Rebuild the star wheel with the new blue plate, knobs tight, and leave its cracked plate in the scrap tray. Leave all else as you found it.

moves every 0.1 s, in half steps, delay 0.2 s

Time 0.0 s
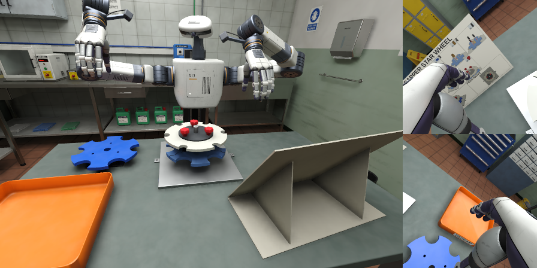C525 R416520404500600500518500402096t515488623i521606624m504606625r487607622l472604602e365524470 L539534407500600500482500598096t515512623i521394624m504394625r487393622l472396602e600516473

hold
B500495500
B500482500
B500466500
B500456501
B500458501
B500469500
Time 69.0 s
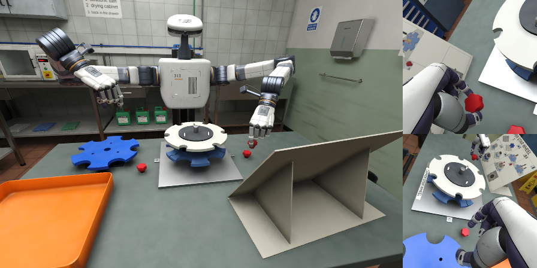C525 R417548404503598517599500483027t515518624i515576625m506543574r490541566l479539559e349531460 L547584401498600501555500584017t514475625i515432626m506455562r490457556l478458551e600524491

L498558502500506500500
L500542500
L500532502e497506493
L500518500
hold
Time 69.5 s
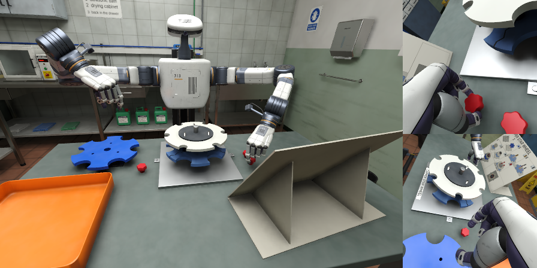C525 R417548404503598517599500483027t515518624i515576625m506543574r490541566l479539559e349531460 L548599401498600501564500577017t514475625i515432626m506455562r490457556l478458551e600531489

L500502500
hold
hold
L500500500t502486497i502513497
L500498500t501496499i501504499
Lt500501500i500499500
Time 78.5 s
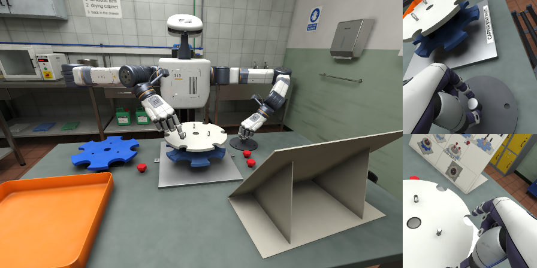C525 R471568396523595520565500424070t515489623i515604624m506544574r490541566l479539559e369530441 L550597448491599515586500551018t515477624i515433626m507455563r490458557l478459551e611535523

L493412497504444503500t500525499i500475499m500500506r500500503l501502504
L485408493503424505500m500500505r500500502l501502503
L472414489503414507500r500500502
L457428482503418507500m499500503l500500502
L448442476503420507500r500500502e496464467
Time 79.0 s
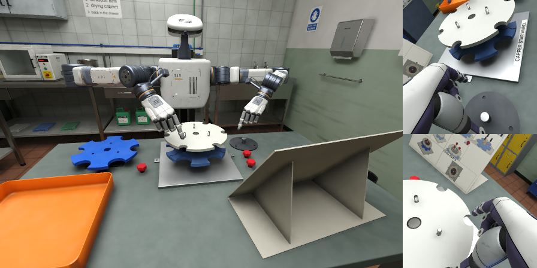C525 R472568396523595520565500424070t515489623i515604624m506544574r490541566l479539559e369530441 L547576447482598511550500586069t515510624i515397624m507456573r490460563l479462557e612534531

L440458472503422507500r500500502
L434476471501426506500l500499501
L428488470499426508500i501500500
L425494468499422508500e453446359
L421498465499422508500
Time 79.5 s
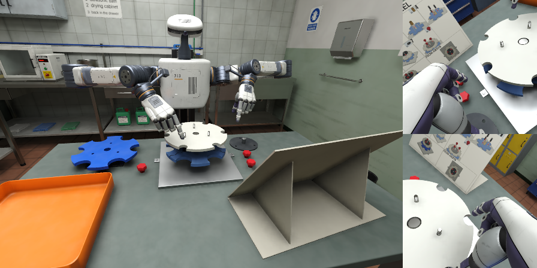C525 R471568396523595520565500424070t515489623i515604624m506544574r490541566l479539559e369530441 L531566440474597497487500599069t515511623i515397624m506456574r490460566l479461559e609522515

L423500467497428507500
L430500471495438505500
R500500502 L449506478497460504500
L466514486
L483512491
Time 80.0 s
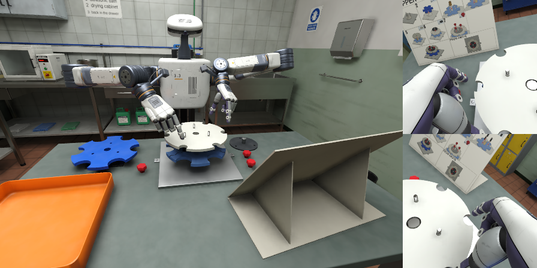C525 R471568396523595520565500424070t515489623i515604624m506544574r490541566l479539559e369530441 L514566431476595480437501577069t515511623i515397624m506456574r490460566l479461559e589511481

hold
hold
hold
hold
hold
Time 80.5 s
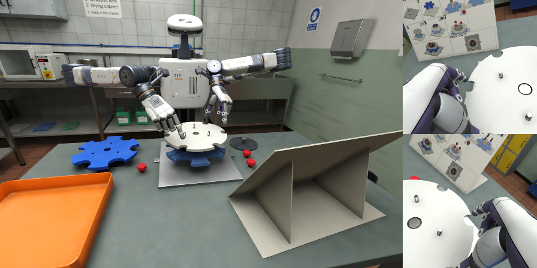C525 R471568396523595520565500424070t515489623i515604624m506544574r490541566l479539559e369530441 L512568430476595480435500576069t515511623i515397624m506456574r490460566l479461559e587511478

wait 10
R500522500 L500522502e495504495
R500542500 L500542502500498498500e494512487
R500552500 L500550500e497518485
R500540500 L500540498500500500500
R500526500 L500524500
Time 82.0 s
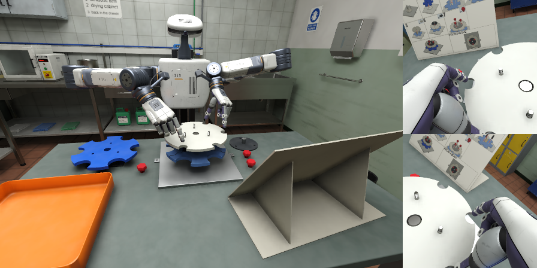C525 R472573397523595520565500424070t515489623i515604624m506544574r490541566l479539559e369533441 L512573431477595480435500576069t515511623i515397624m506456574r490460566l479461559e586513476

L500510502
hold
hold
hold
hold
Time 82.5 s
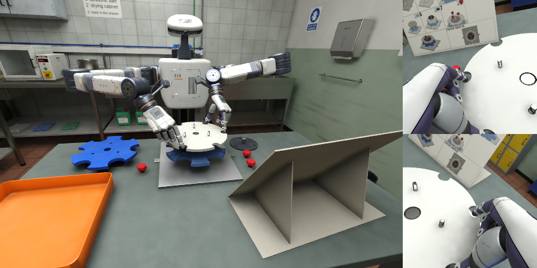C525 R472578396523595520565500424070t515489623i515604624m506544574r490541566l479539559e369534440 L512578430477595480435500576069t515511623i515397624m506456574r490460566l479461559e586515475

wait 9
Rt500505501i500495501 Lt500495501i499504501
Rt500508501i500490501 Lt500491501i499509501
Rt500507501 Li500508501
Rt500503501i500496501 Lt500496501i500503501
Rt500513502i500487502m500500498r500500498l500500499 Lt500486503i500512503m501500498r500500498l500500499
Rt500525502i500477502m500500497r500500497l501500497 Lt501475503i501524503m501500497r500500497l501500497
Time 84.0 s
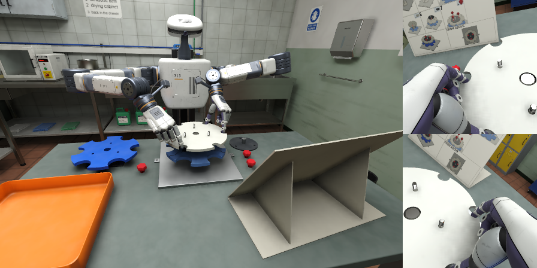C525 R472578396523595520565500424062t515494624i515597625m506544574r490541566l479539559e369534440 L512578430477595480435500576062t515506624i515401625m506456574r490460566l479461559e586515475

Rt500529502i501471501m500500497r500500497 Lt501471502i501529502m500500497
R500492500m500500497r500500497l501501497 L500494500t500472501m500500497r500500497l501499497
R500482500t500528501i501471500m500500497r500500497 L500484500m500500497r500500497
R500468500m500500497r500500497l500500498 L500470500m500500497l500500498
R498460500m500500497r500500497l500500498 L502458502m500500497r500500497l500500498
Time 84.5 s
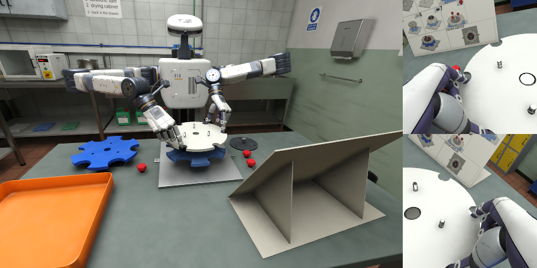C525 R472577397523595520565500424059t516496625i515596626m506544570r490541562l479540556e369534440 L512577430477595480435500576059t516503625i516403626m506456570r491460562l479460556e586514476

R498454500e500476502 L502456502
R498458500m500500497r500501497l500501498 L502458500m500500497r499499497l500499498
R498464500 L500466500
R500474500t499529501m501500497l500501498 L500474500m500500497l500499498
R500482500 L502484500
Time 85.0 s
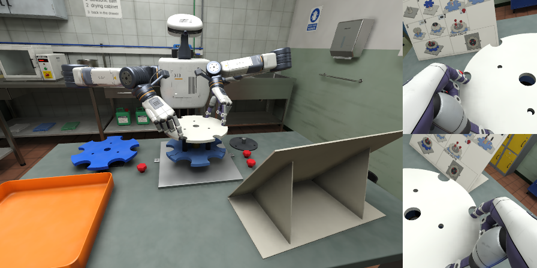C525 R472567397523595520565500424059t516496625i516595626m506544565r490541558l479541553e369529441 L512567430476595480435500576059t515503625i516403626m506456566r490459558l479459553e587510478

Rm500501498r499501499l500501499 Lm500499498r500499499l500499499
hold
L500498502
Lr500498499
B500502500
B500507500
